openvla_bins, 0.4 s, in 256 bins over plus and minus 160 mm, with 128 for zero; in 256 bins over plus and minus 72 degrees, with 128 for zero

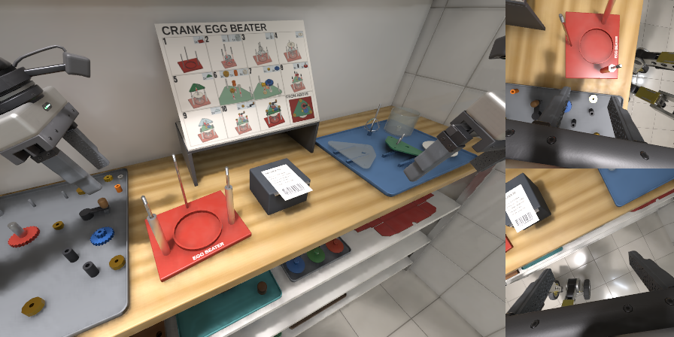R 293 -2 317, -6 55 83, 98 -12 15, 110. L -250 6 339, 30 69 66, 34 57 -75, 56. Base. Camera 417, 0 -80 -60

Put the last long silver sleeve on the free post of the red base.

128 128 128 128 128 128 255 63 123 144 128 105 111 130 128 128 128
